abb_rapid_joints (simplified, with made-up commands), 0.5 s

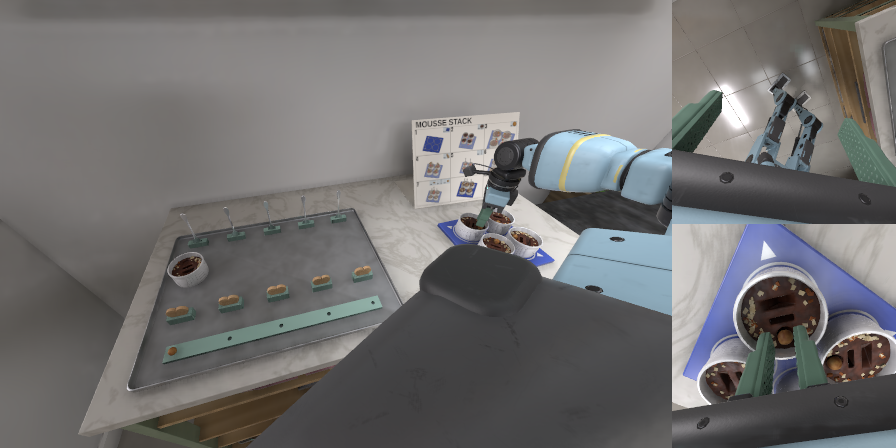R joints 84 100 -83 78 98 -73 -44, 285 -728 74, 0 -1 -100, 37 -93 1, 20. L joints 144 74 -86 129 121 -111 90, 303 332 335, -1 0 -100, 49 -87 -1, 110. Torso joints 455. Base. Head -39 42. Camera 149 -53 538, 57 -47 -67, -64 -77 0
T_ROB_R: MoveAbsJ [84.3,99.9,-82.6,78.1,97.9,-72.6,-44.1], v10, fine, tool0;
T_ROB_R: g_MoveTo 19.7;
T_ROB_L: MoveAbsJ [143.8,74.4,-86.5,129.1,121.3,-111.3,90.4], v10, fine, tool0;
T_ROB_L: g_MoveTo 110.0;
Set_torso [455.3];
Set_base [0.0,0.0,0.0];
Set_head [-39.5,42.0];

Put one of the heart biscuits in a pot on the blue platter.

T_ROB_R: MoveAbsJ [87.5,99.8,-74.1,92.1,93.3,-82.4,-17.5], v200, fine, tool0;
T_ROB_R: g_MoveTo 50.7;
T_ROB_L: MoveAbsJ [144.2,74.3,-86.2,128.9,121.6,-111.5,90.6], v10, fine, tool0;
Set_torso [453.7];
